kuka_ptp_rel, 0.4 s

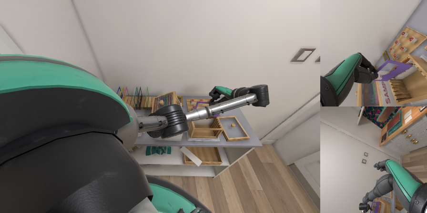R joints -2 39 48 122 -93 69 -97, 417 -383 556, 52 86 3, 82 -48 -32, 96, tips 15 -12 123, 21 106 124, 4 106 125, -13 107 122, -28 104 102. L joints 48 -2 -35 59 -29 -110 54, 561 181 233, -26 43 -87, -69 -71 -14, 0, tips 15 -40 125, 17 -52 126, 7 -44 66, -10 -42 59, -21 -40 54. Torso joints 450. Base. Head 45 46. Camera 57 57 670, 49 49 -72, 71 -71 0

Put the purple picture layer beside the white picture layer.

R: PTP_REL {A1 0.10, A2 0.16, A3 -0.01, A4 -0.04, A5 0.02, A6 0.02, A7 0.14}
L: PTP_REL {A1 1.21, A2 0.48, A3 -1.50, A4 -1.88, A5 2.68, A6 -0.67, A7 3.42}
SET_torso({t1 -1.1})
